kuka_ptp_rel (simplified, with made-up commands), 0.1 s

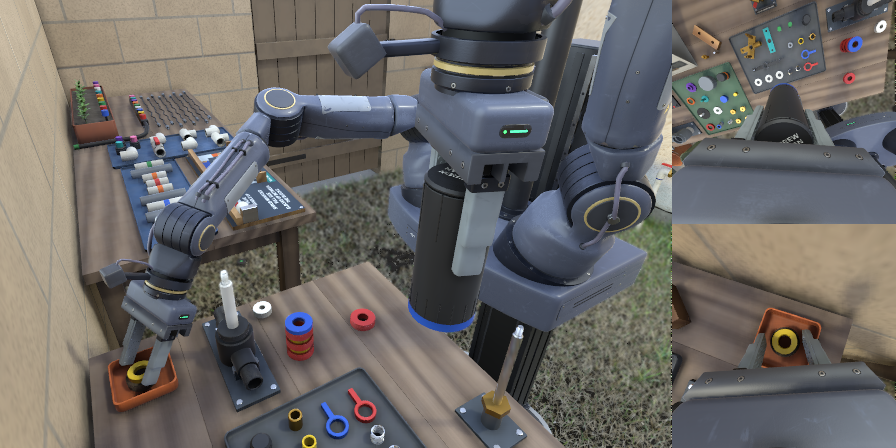R joints 9 81 46 54 -83 41 -159, 741 -31 35, 51 23 -83, 41 -91 0, 52. L joints -40 22 -54 73 -2 89 146, 469 293 371, 0 0 -100, -38 -93 0, 57. Torso joints 575. Base. Camera 694 496 556, -42 -74 -52, -87 49 0

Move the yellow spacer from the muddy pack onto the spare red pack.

R: PTP_REL {A1 -0.01, A2 0.03, A3 0.04, A4 -0.12, A5 0.08, A6 0.06, A7 -0.16}
R: GRIP(30.0)
L: GRIP(47.3)
